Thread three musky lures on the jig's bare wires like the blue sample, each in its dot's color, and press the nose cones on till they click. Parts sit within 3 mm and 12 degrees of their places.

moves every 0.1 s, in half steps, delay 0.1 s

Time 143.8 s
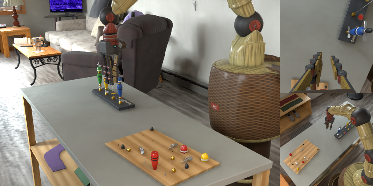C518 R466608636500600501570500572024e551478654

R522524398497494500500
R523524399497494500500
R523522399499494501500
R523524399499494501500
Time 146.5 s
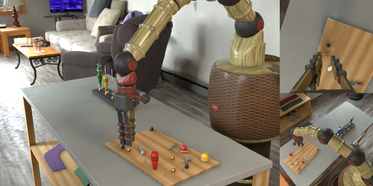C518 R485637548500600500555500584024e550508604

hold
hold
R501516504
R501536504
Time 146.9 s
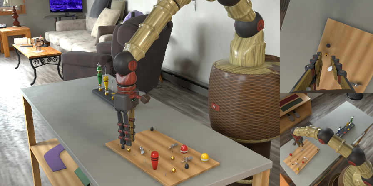C518 R484637548500600500555500584024e550508604

R501540504
R500528503
R501512504
R503502506
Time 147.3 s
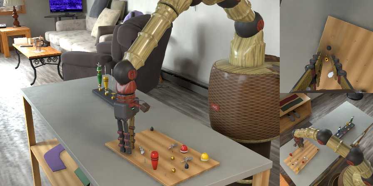C518 R484645548500600500555500584024e549513603

hold
R501496504500500500476
hold
hold
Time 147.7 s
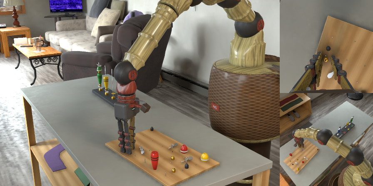C518 R484645548500600500555500584024e548513603

hold
hold
R503496503
hold
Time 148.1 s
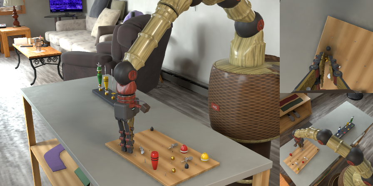C518 R484646548500600500555500584010e548513603

hold
hold
hold
R500472503
R500448508
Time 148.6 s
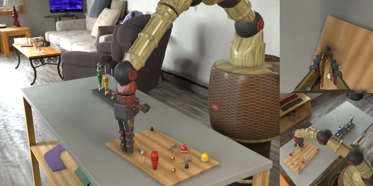C518 R484645548500600500555500584009e548513603

R495426528500504500500
R492420554500506500500
R485424575500506500500
R482436589501506499500
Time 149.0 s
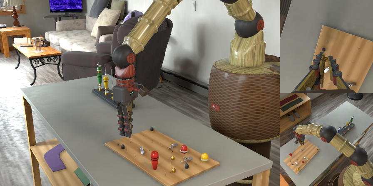C518 R483630556499600499557501582009e551502609

R479448598501506499500
R479454601501506499500
R479460603501506499500
R480464606503508500500
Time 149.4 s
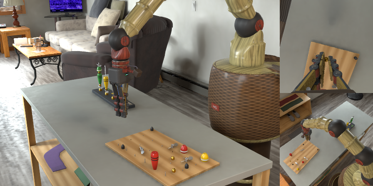C518 R478620576500600499561501579009e552491621

R480468606503506500500
R480470606501506499500
R478472608500506500500
R477474609500506500500
